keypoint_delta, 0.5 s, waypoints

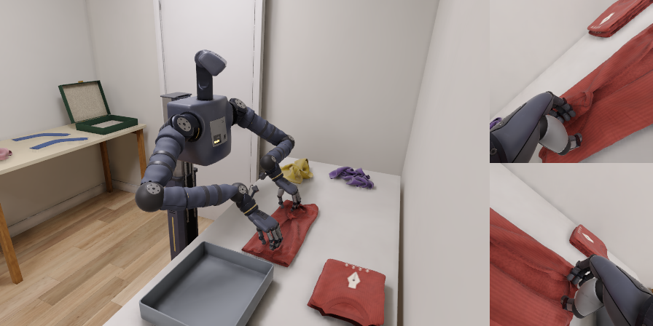R 105 695 982, 11 99 -5, 88 -12 -46, 31, tips 15 24 124, 21 69 125, 4 70 125, -12 70 122, -27 71 110. L 207 704 1267, 4 100 -2, -88 5 47, 33, tips 15 -23 124, 21 -71 125, 4 -70 125, -12 -70 122, -28 -73 109. Base. Camera 742, 1 36 93, 100 -2 0

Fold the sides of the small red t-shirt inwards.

R512471504478499504492506511t500500500i500501500r500500500l500500500 L489483515492498516490503496t500500500i500500500m500500500r500500500l500500500 B500500500
